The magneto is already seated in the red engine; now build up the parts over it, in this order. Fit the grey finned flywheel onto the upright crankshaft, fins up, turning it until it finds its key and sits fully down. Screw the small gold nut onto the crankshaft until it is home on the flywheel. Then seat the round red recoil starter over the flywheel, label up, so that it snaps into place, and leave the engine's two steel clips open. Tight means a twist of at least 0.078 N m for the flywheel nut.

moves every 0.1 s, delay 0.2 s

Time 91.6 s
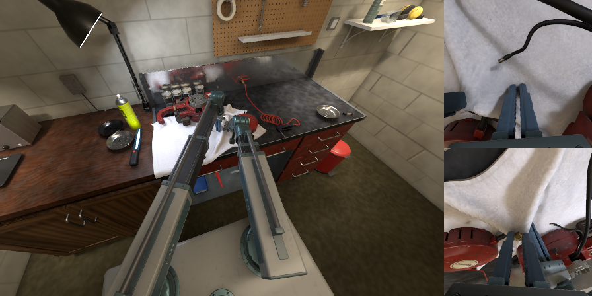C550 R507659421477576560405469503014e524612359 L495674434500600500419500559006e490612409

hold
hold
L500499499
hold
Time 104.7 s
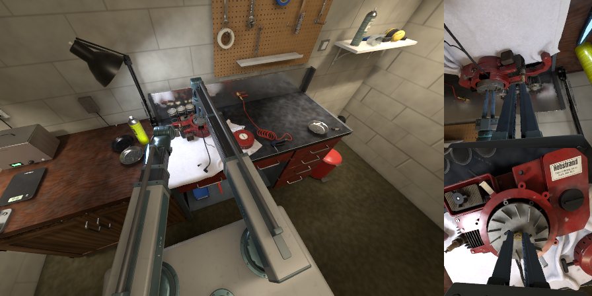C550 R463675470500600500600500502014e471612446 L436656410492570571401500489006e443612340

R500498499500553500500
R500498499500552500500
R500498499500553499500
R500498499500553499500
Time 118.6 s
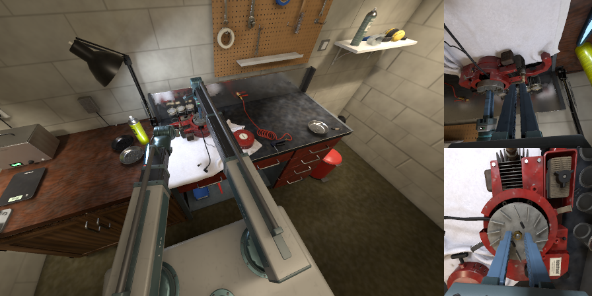C550 R464675470500600500461500592022e471612447 L436656410492570571401500489006e443612340

R500498499500448500500
R500498499500448500500
R500498499500449500500
R500498499500449501500
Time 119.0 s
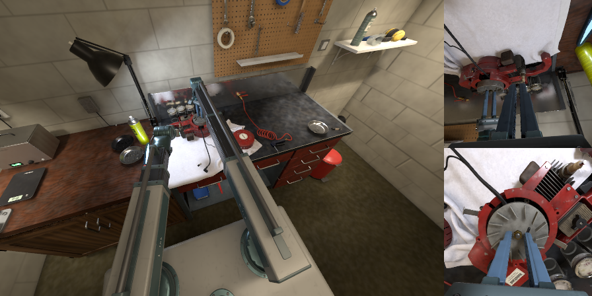C550 R463675470501600500411501546022e471612447 L436656410492570571401500489006e443612340

R500498499500448501500
R500498499501450500500
R500498499501468500500
R500498499500488500500
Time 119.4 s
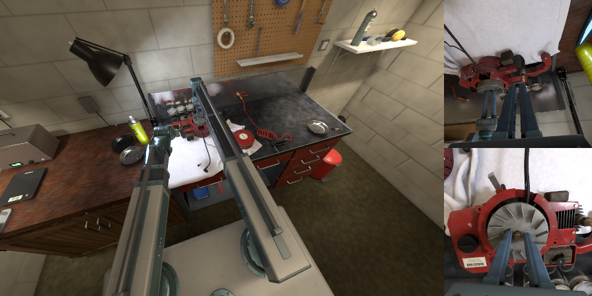C550 R463675471500600500408500461022e471612447 L436656410492570571401500489006e443612340

hold
hold
hold
hold
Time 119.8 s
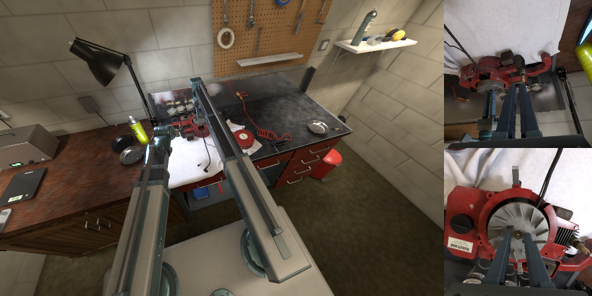C550 R463675471500600500417500444022e471612447 L436656410492570571401500489006e443612341

R500498499500500500478
hold
hold
hold
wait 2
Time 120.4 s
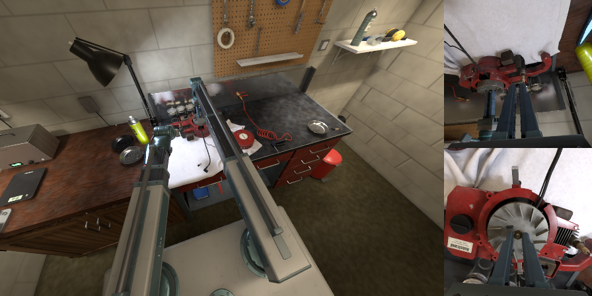C550 R463675471500600500417500444014e471612447 L436656410492570571401500489006e443612341

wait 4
R501498499500511500500
R501498498500534500500
R501498498500552500500
R501498498500558499500
R501498498499559499500
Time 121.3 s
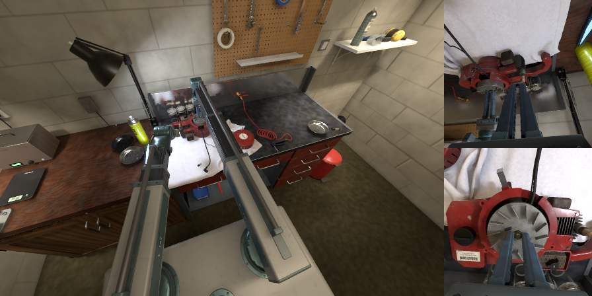C550 R463675470500600500401500486014e471612447 L436656410492570571401500489006e443612340

R500498498499558500500
R500498498500558500500
R500498498500559500500
R500498498499559500500
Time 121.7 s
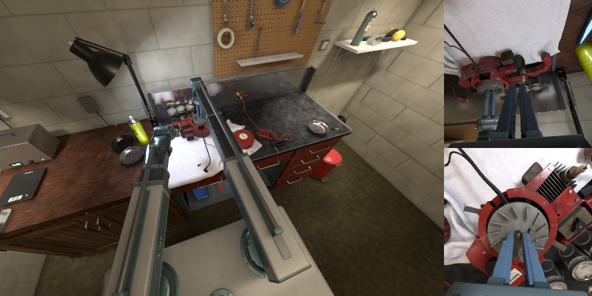C550 R464675470500600500426500568014e471612447 L436656410492570571401500489006e443612340

R500498498499558500500
R500498498499558500500
R500498498499559500500
R500498498499559500500
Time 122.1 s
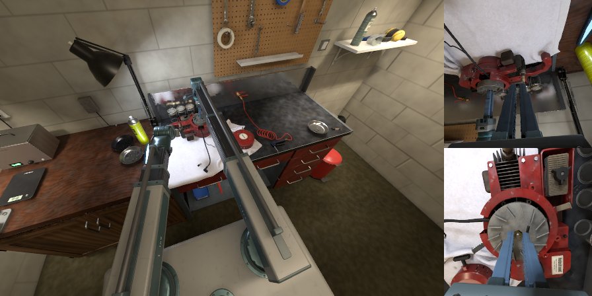C550 R464675470500600500495500600014e471612447 L436656409492570571401500489006e443612340

R500498499500558500500
R500498499500547500500
R500498499500525500500
hold
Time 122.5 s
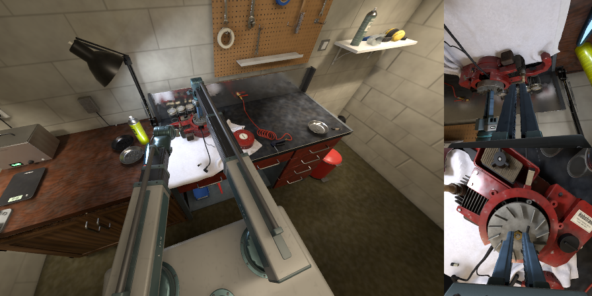C550 R464675470499600500577500564014e472612446 L436656410492570571401500489006e443612340

R500498499
hold
R500498499499501500500
R500498499499503500500
R500498499500505500500
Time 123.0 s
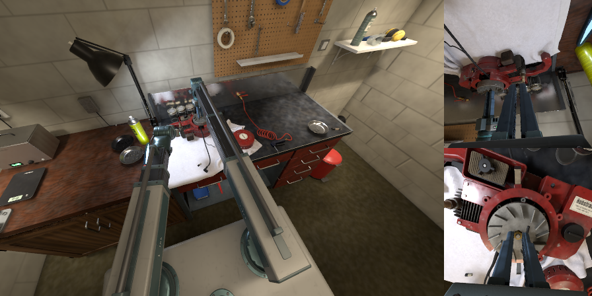C550 R464675470499600500581500559014e471612447 L436656410492570571401500489006e443612340

R500498499500505500500
R500498499500505500500
R500498499500506500500
R500498499500505500500
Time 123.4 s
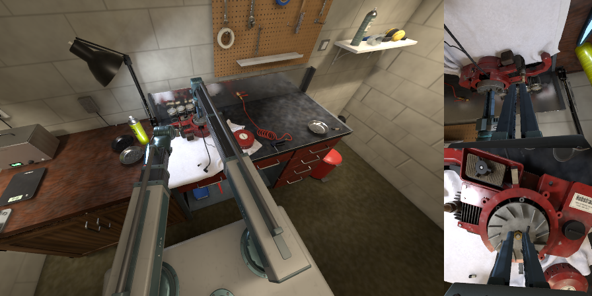C550 R464675470499600500584501554014e471612447 L436656410492570571401500489006e443612340

hold
hold
hold
hold
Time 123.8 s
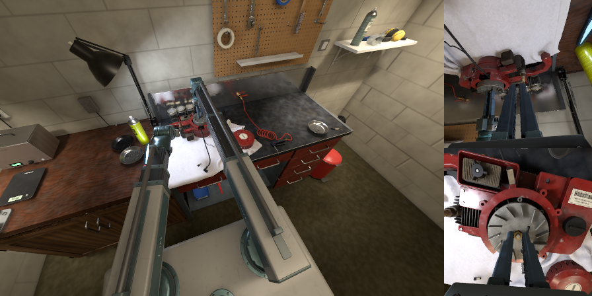C550 R464675470499600500588501548014e471612447 L436656410492570571401500489006e443612340

R500498499500495500500
R500498499500490500500
R500498499500486500500
R500498499500483500500
R500498499500482500500
R500498499500481500500
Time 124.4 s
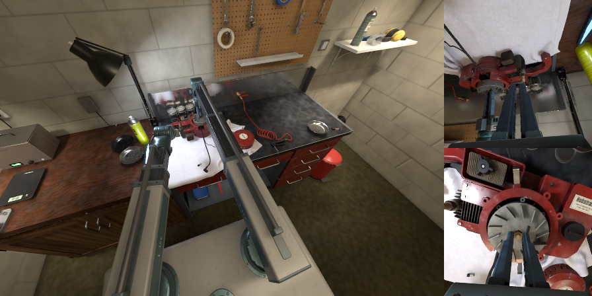C550 R464675470500600500579501562014e471612447 L436656410492570571401500489006e443612340

R500498499501481500500
R500498499501483500500
R500498499500490500500
hold
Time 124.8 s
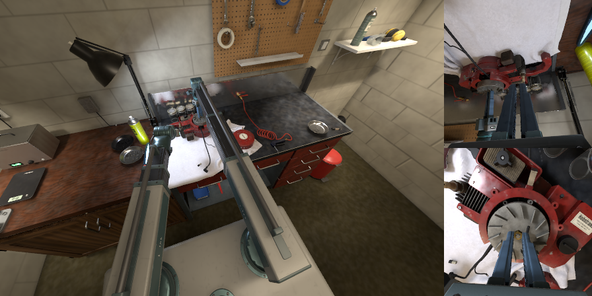C550 R464675470500600500561500580014e471612447 L436656410492570571401500489006e443612340

hold
R500498499500500500510 L500499499500500500504
R500498499500500500508
hold
hold
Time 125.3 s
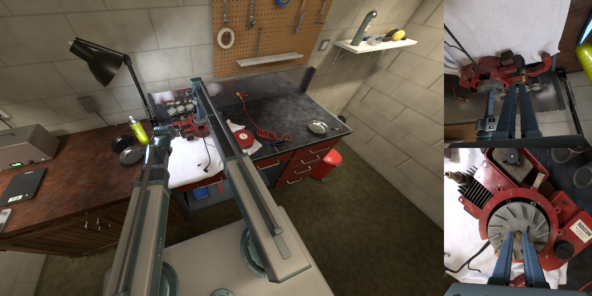C550 R464675470500600499553501585014e471612447 L436656410492571570401500489006e443612341

hold
hold
R500498499500499500500
R500498499500491501500 L501500503499502501500
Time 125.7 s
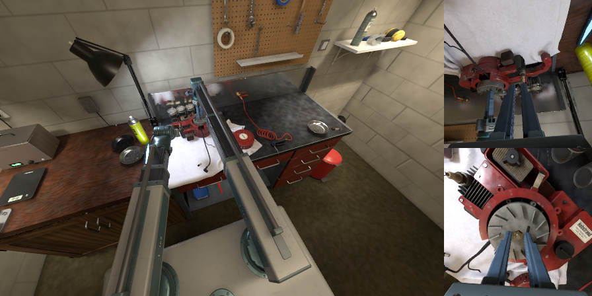C550 R464675470500600499553500585022e471612447 L436656410492571570401500489009e443612341

R500498499500482501500 L502502508497505502500
R501498499501472500500 L502505513496507502500
R500498499501464500500 L502507517494509503500
R500498499500459500500 L503508519494511504500
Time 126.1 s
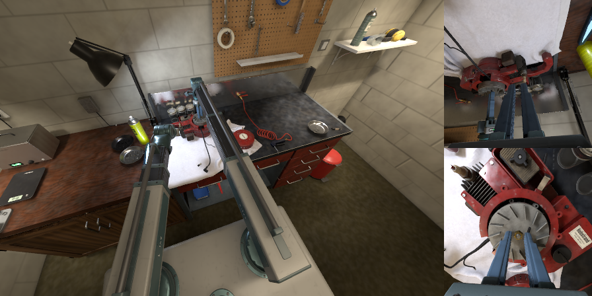C550 R464675470499600499536501593022e471612447 L436657412495573569400498494009e442612346

R500498499500456500500 L503508520494512503500
R500498499500455500500 L503507521493512503500
R500497499500454501500 L503507521494512503500
R500498499500454501500 L503506521494513503500
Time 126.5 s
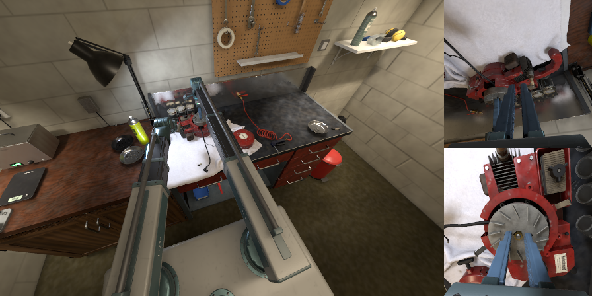C550 R463675470500600499474501597022e471611447 L437661421502579562401494511009e439611360

R500498499501454500500 L503506521494513502500
R500498499501454500500 L503505521495513502500
R500498499500454500500 L503504520495513502500
R500498499500454501500 L503503520495513501500
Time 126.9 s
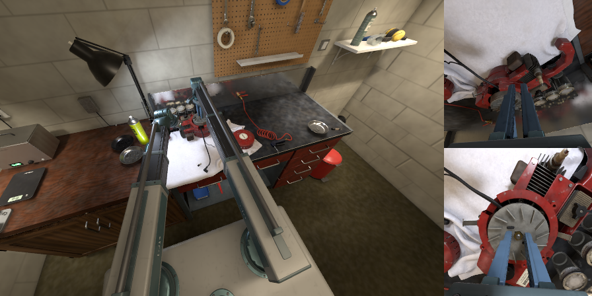C550 R463675470500600500418500557022e471612447 L438665431510584553405492531009e435612375

R500498499500454501500 L503503521495513501500
R500497500500455502500 L503502521496513501500
R500497500500455504500 L504501521496514500500
R501497499499456506500 L503501521496514500500
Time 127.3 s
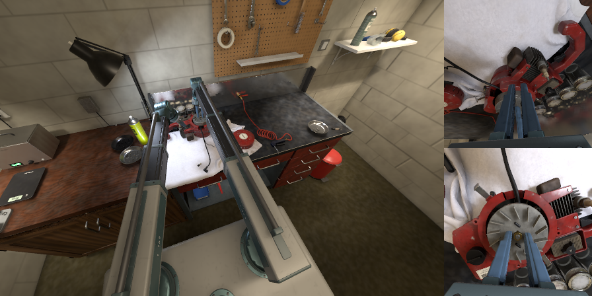C550 R463675470499600499400499491022e472611447 L440667441518588544414493550009e432611390

R500497498500456507500 L503501521497513500500
R500497499501456507500 L504500521497513499500
R500496499502457507500 L504499520497513499500
R500496499502457508500 L504499519498512500500
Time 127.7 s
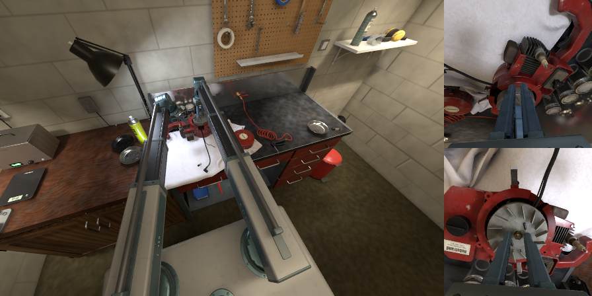C551 R463674470493600496422492438022e475612449 L441668449525590535424496565009e429612402

R501496499503457509500 L505499516498510500500
R501495499504457510500 L507499513498506500500
R500495499505458510500 L509499510498503501500
R500494499506462509500 L510500508498502502500
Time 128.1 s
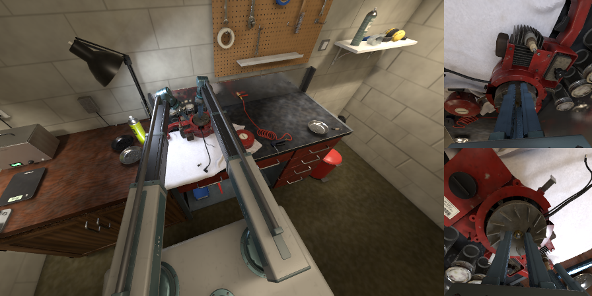C551 R464674470485599492477489403022e479612451 L443669458532591527437499578009e427612416

R500495499505467508500 L510500507498501503500
R500495499504477506500 L510500507499500503500
R499496499503487504500 L510500507499499502500
R500497498501494501500 L510499506498499502500
